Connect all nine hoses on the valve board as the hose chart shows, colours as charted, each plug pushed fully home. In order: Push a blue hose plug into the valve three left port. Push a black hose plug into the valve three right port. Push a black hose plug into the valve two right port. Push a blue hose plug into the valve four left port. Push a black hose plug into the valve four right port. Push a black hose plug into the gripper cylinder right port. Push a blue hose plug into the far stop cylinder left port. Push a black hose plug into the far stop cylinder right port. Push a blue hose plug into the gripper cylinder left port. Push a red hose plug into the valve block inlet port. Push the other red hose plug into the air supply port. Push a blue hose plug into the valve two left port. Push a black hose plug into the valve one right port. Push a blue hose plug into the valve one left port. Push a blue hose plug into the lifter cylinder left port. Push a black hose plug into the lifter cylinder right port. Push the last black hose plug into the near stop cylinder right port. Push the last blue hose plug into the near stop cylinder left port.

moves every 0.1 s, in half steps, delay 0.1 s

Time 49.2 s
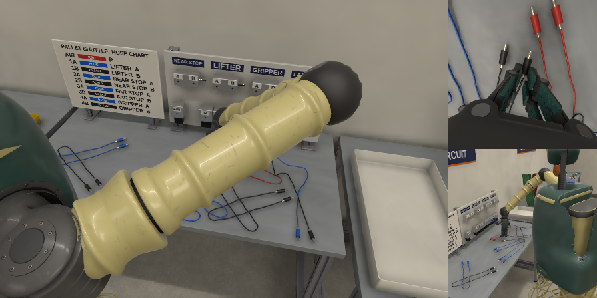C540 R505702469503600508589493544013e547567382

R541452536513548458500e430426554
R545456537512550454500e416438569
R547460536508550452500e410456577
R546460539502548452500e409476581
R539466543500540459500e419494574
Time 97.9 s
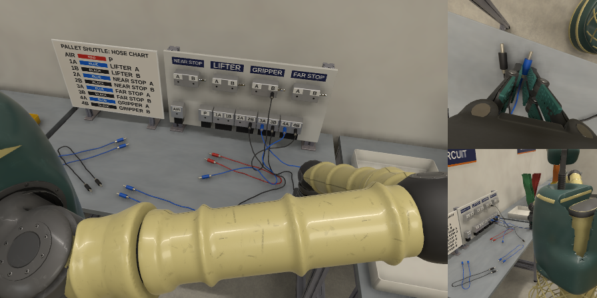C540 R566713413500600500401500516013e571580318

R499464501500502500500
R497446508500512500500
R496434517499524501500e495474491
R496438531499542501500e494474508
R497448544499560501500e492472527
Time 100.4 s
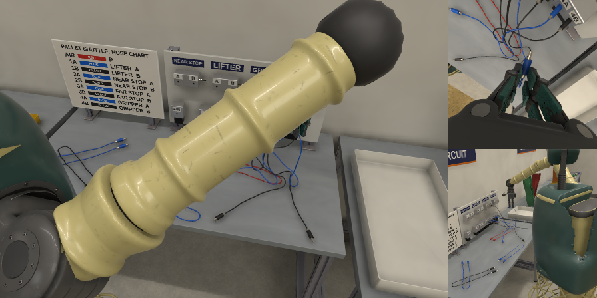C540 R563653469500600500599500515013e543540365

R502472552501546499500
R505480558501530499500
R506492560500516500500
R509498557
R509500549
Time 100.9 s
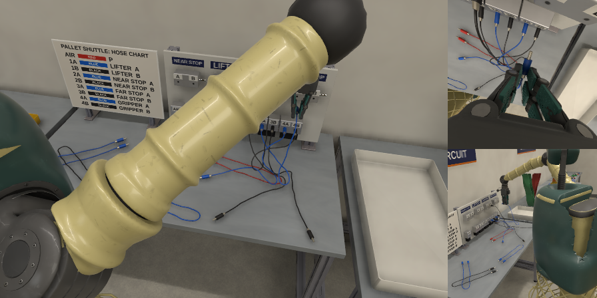C540 R564648484500600500599500483013e537543379

R505500538
R503498521
hold
hold
hold
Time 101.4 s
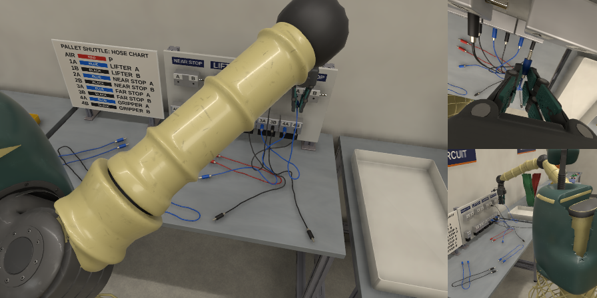C540 R566647491500600500599500483013e536545383

hold
R499500501
hold
R499500499500502500500
hold
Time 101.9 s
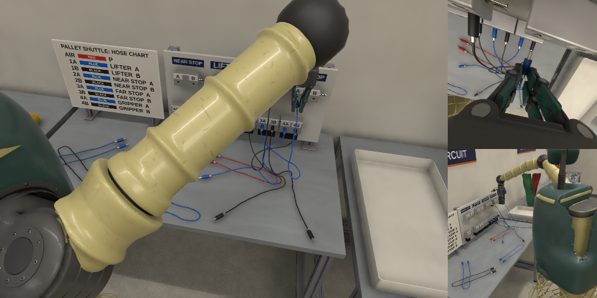C540 R565648491500600500598500483013e536545383

R500498500
R500498503
R500498511
R502500523
R502500526e499520520
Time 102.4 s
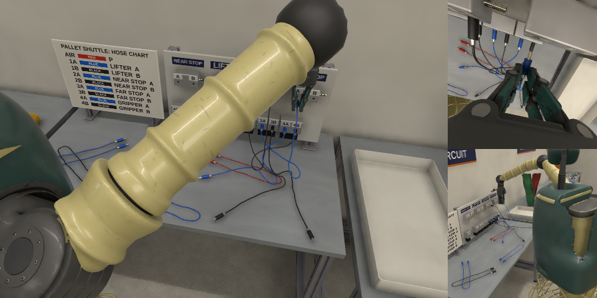C540 R566647493500600500598500482013e535547385

R503500521
R503500519
R502498517
R501498513
hold
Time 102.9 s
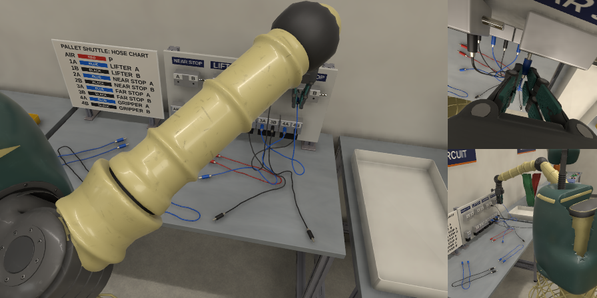C540 R567647497499600499598500483013e534551389

hold
hold
hold
R499500501
R496500493
R495500483
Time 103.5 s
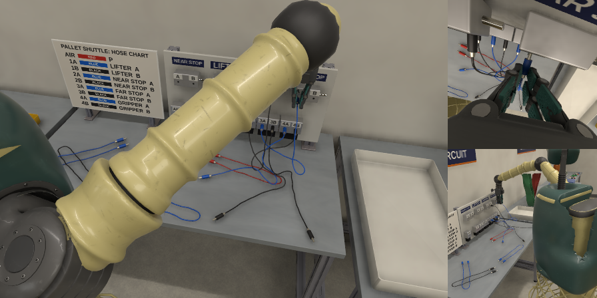C540 R566648497500600500598500482013e535549387

R495498474
R495496474
R497498479
R499500487
R497500497
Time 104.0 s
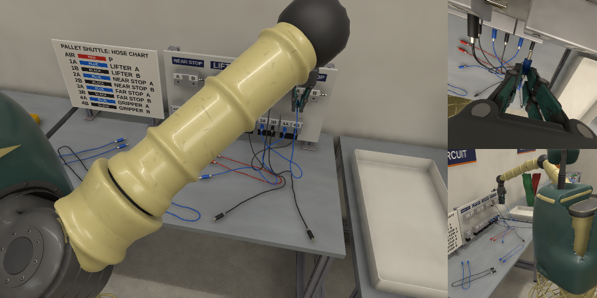C540 R566648491500600500598500482013e536545382

hold
hold
hold
hold
hold
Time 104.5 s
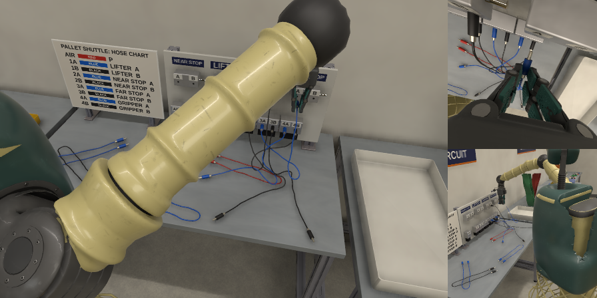C540 R566648491500600500598500482013e536545383

hold
hold
R500498508
R501498518
R502498523
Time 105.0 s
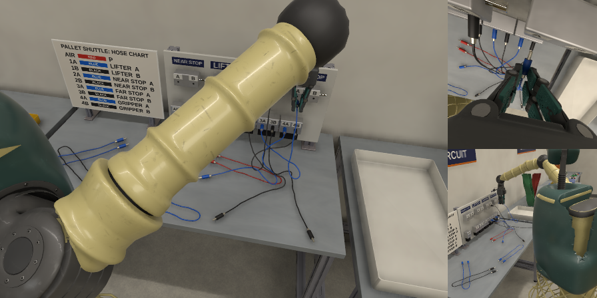C540 R566647493500600500598500482013e535546384

R500498521
R502498517
R502500514
R502500514
R501500513
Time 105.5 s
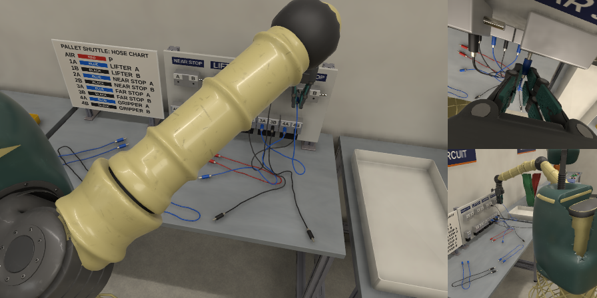C540 R566647497500600500598500483013e534550388

R501498510
hold
R501500501500500500500
hold
hold
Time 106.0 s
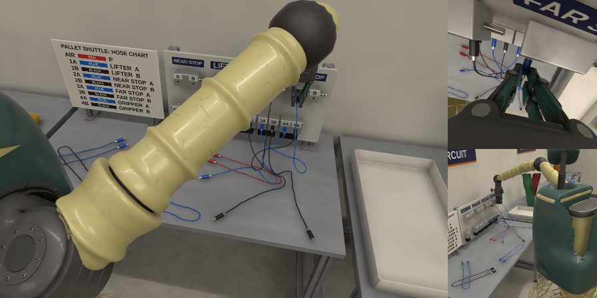C540 R566647498500600500599500483013e534550390

hold
R502500509
R504500516
R503500519
R505500520
R505500517
R502500511
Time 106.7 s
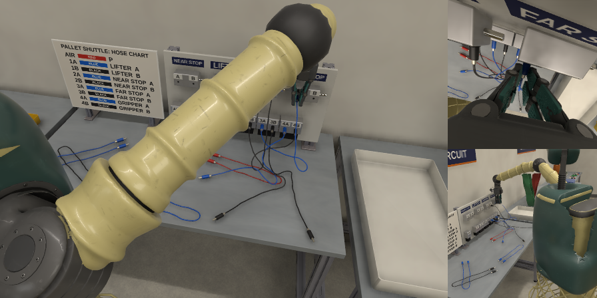C540 R567647501499600498599501483013e533553393

R501500504
R500500497e508492485
R500500494
hold
hold
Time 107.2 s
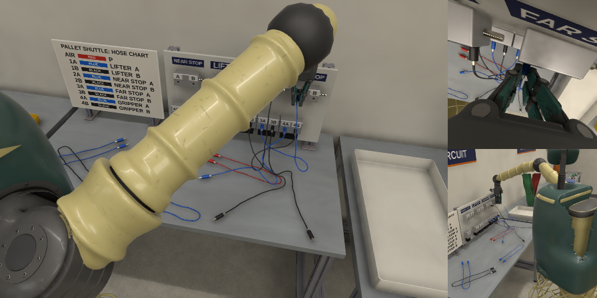C540 R567647500500600500599500483013e533552391

R499498499500500500515
R500498497
R500498497
hold
R497494494
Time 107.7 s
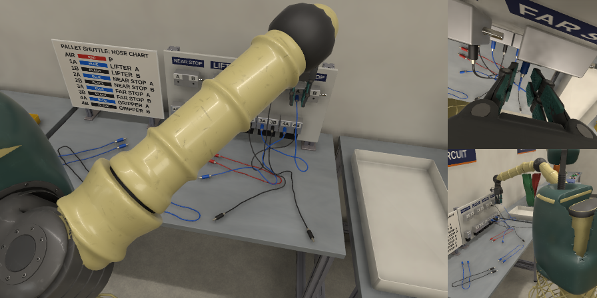C540 R567647500500600500598500483028e534552390

R496484484
R494474470500502500500
R491470454500504500500
R493480442500516500500
R496504428500534500500
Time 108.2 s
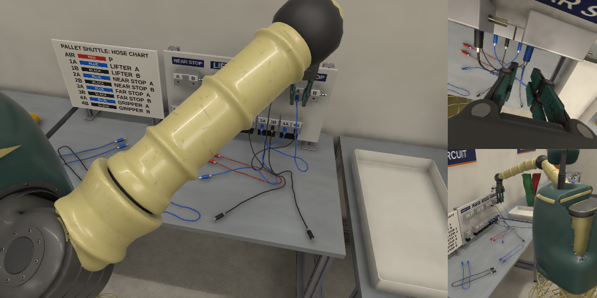C540 R565642492500600500598500480028e535542381

R499526416499550501500e509460445
R500538411499562501500e508464449
R503542408499568501500
R501542407499570501500
R501542407499568501500
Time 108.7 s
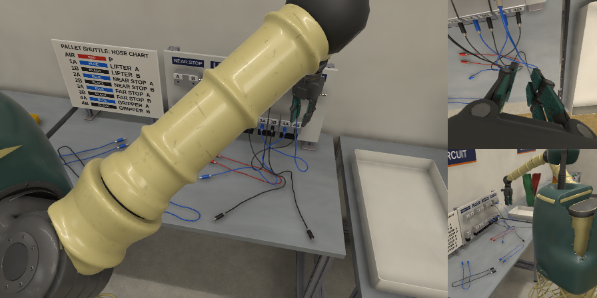C540 R566651468500600500573500432028e535531368

R502544411500568500500
R504546415500568500500e488474481
R503544421499568501500
R505544425499568501500
R506544429499570501500
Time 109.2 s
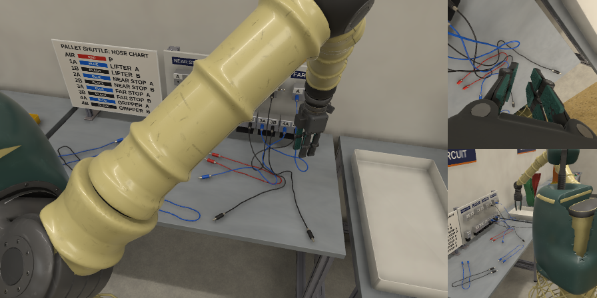C540 R567663444500600501516501401028e531524364

R507544437499568501500
R508542441499568499500e488496516
R509544445499568499500e489502521
R511544450499568501500
R511544452499568501500
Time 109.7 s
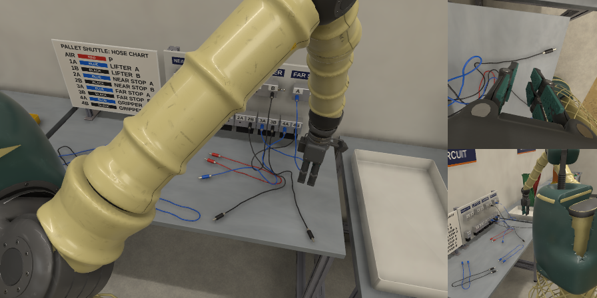C540 R570676428500600501452500412028e528523368

R510546455499568499500
R510550458499568499500
R512554459500568500500
R510562461500560500500
R507570469500546500500e520544525
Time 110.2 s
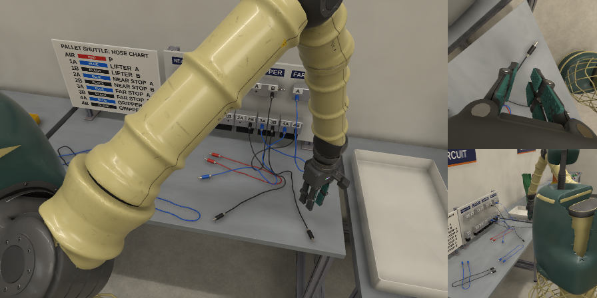C540 R573690416500600501409500460028e528530377

R504564480500530500500e522544521
R502548490499516499500e516536515
R500528497e509522510
Re504508504
hold
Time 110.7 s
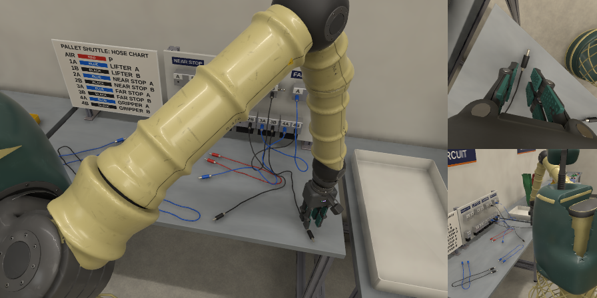C540 R574703412500600500402500479028e532538380

hold
hold
hold
R497512500
R497524500
R500534500
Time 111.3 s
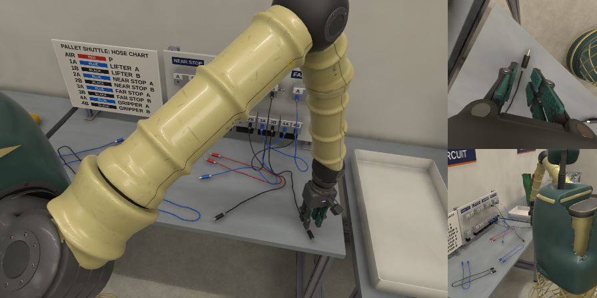C540 R574705412500600500402500478028e533540381

R501538501
R500534500
R499524499500502500500
R499510499
hold
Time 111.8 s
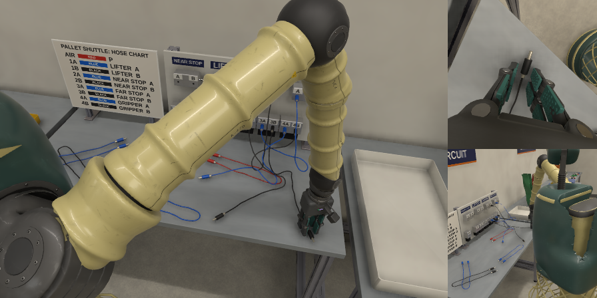C540 R574713412500600500402500479028e536546383

hold
R500500500
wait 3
R499498501500500500472
hold
hold
R499500499
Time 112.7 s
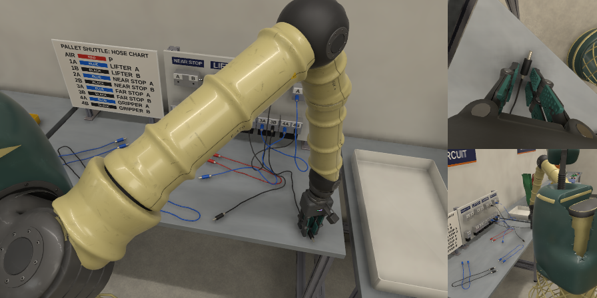C540 R574713412500600500402500479013e536546383

hold
hold
R500490500
R500474500
R500454506500494500500
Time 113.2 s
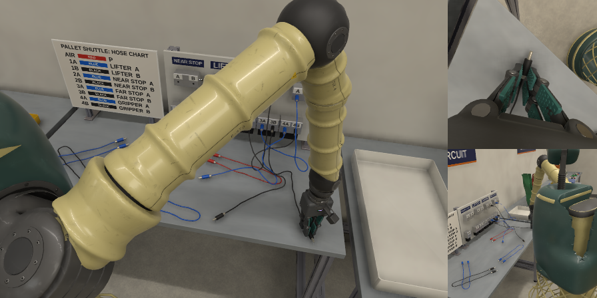C540 R574712412500600500402500479012e535544383

R498438513500484500500
R499434525500468500500
R501440540500450500500
R504448548500438500500
R503452551500432500500e505484473
